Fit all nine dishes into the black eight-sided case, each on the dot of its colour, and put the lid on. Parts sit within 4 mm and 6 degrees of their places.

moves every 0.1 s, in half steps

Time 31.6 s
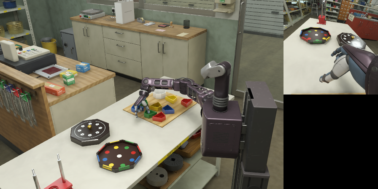C527 R493730633525587458411504455049t513497604i513581605m505537562r492534555l482533550e561688635

B482467499
R506500503 B477458499
B473451499
B471447499
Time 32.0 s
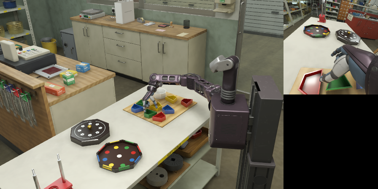C527 R507730650524587458410504456049t513497604i513581605m505537562r492534555l482533550e574688650

B470446499
B471448499
B474452499
B478459499
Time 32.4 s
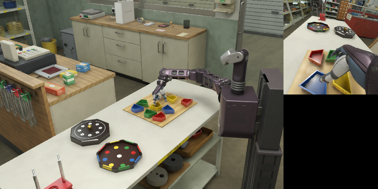C527 R524730670524587458410503456049t513497604i513581605m505537562r492534555l482533550e591688670

B483468499
B488479500
B494490500
hold
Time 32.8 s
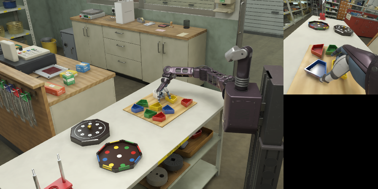C527 R530730676524587458410503456049t513497604i513581605m505537562r492534555l482533550e598688679

hold
hold
hold
hold
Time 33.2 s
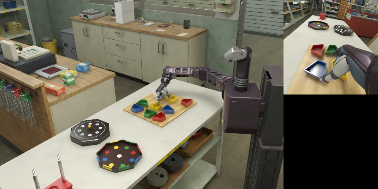C527 R529730676524587458410504456049t513497604i513581605m505537562r492534555l482533550e598688679

hold
hold
R510526482
R520550466
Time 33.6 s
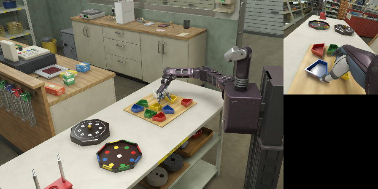C527 R530734674524587458410504456049t513497604i513581605m505537562r492534555l482533550e599688679

R520554466
R514540475
R510530482
R507520487
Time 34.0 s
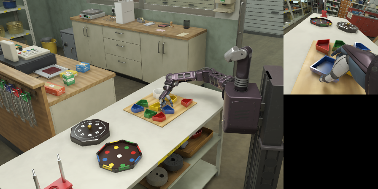C527 R533742669524587458410504456049t513497604i513581605m505537562r492534555l482533550e604691680

R504510493
hold
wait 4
R499498499
hold
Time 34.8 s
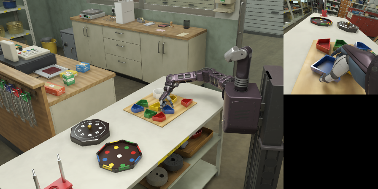C527 R533743669524587458410504456049t513497604i513581605m505537562r492534555l482533550e604691680

hold
hold
Rt500513500i500487500
hold
Rt500503500i500497500
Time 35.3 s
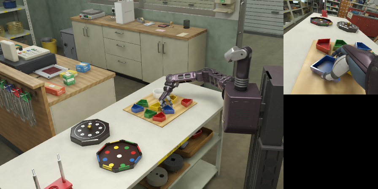C527 R533743669524587458410503456038t513505605i513573605m505537562r492534555l482533550e604691680

Rt500506500i500494500m500500499r500500499l501500499
Rt501514500i501486500m500500497r500500497l501500498
Rt501518499i501482499
R500492497m500500497l501500498
R500478497t501520498i501481498m500500497r500500498l500500498
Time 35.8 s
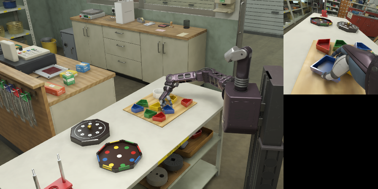C527 R533742669524587458410504456036t513506605i513572605m505537559r492534553l483533548e604691680

R500458497r500500498
R500442494500502500500m500500497r500500498l500500498
R496436484500504500500r500500498
R487442470500506500500
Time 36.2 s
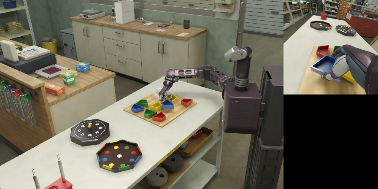C527 R533732668524587458410503457036t512506605i512572605m505537556r492533550l482533546e606688680

R478460452500510500500m500500498r500501498l500501498
R469480432500514500500
R461492415500518500500
R457498402500522500500m500501498r500501499l500501499e483496497
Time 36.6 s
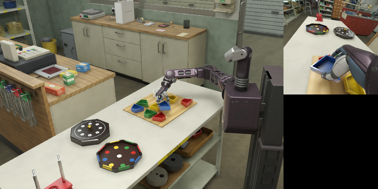C527 R525727653519588456405504468036t513506605i512572605m505537554r492534548l482534544e605687680

R454500397500524500500
R454498394500524500500
R454498394499524501500
R452498392499524501500t501519498i502481498r499501499l500500499
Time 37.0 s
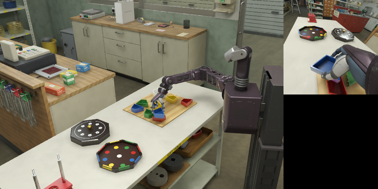C527 R516727634512588453402504482037t513506605i512572605m505538553r492535548l482535543e598687679

R452498395500524500500
R452500395500524500500e429502471
R452498395499524501500e425502464
R454498394500526500500e418504454
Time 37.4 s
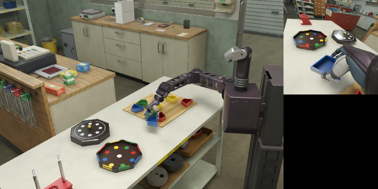C527 R506727613504588452400504498037t512506605i513572605m505538553r491536547l482535543e583688673

R454498394500526500500
R452500395500524500500
R452500395499524501500
R452498395500526500500
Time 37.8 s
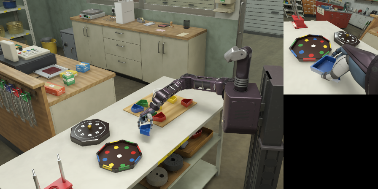C527 R495728588495588452402504517037t512506605i513572605m505538553r491536547l481535543e566691660

R454498394500526500500
R454498394500524500500e430504401
R455502395500524500500e438502395
R455502395501524501500e447502389
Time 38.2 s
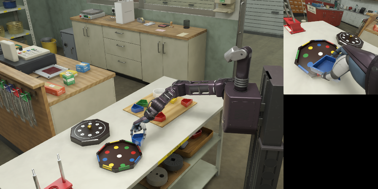C527 R486728570488588453405504532037t512506605i513572605m505538553r491536547l481535543e551692639

R458508401501522501500e457504388
R464514418500518503500e471506402
R472518438499514501500
R482520456500510500500
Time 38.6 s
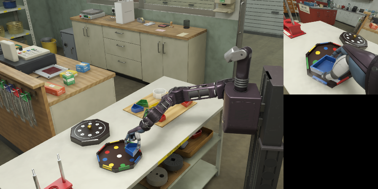C527 R477731551481587455411504545037t512506605i513572605m505538553r491536547l481535543e544694619

R490516476500506500500
R497508492
R501502499500502500500
hold
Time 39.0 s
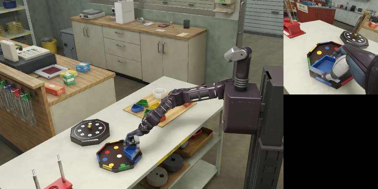C527 R476733549480588456412504547037t512506605i513572605m505538553r491536547l481535543e544695614

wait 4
R503500500
hold
hold
hold
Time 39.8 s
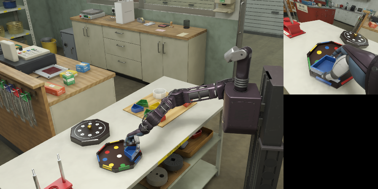C527 R476733549480588456412504547037t512506605i513572605m505538553r491536547l481535543e544695614

R499508504497500503500
R497518508496500504500
R497528508
R500534503
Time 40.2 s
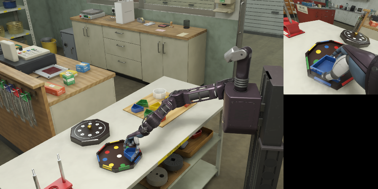C527 R475736551479586454412503547037t512506605i513572605m505538553r491536547l481535543e545698616

R504534499
R507526496
R506518497
R503512497
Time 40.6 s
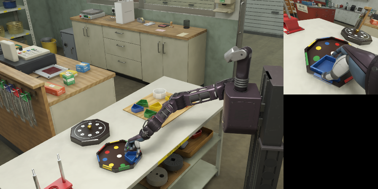C527 R476743550479586454412503547037t512506605i513572605m505538553r491536547l481535543e546701615

hold
R503502497
hold
hold
hold
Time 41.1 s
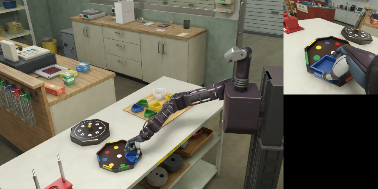C527 R476743550479586454412503547037t513506605i513572605m505538553r491536547l481535543e546702615

Rt501510500i501490500
R500498500t500501500i500500501
R500496500t500498500i500502500
R501494499t500496500i500504500
R501490499t500492500i500508499m500499502r500500501l500500501
R503480500m500499506r501497503l501498504e496484504
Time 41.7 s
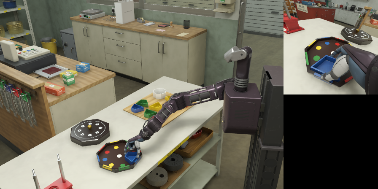C527 R476742550479586454412503547044t512501605i513577606m505538553r491536547l481535543e546701615

R506462503m500498506r500498505l500499503e494474511
R508444509t500499500i500501500m500499506r500499503l501499505e494468520
R518440524m500500504r500500502e498470535
R530448541m500501503r500500502l501499503e504464555
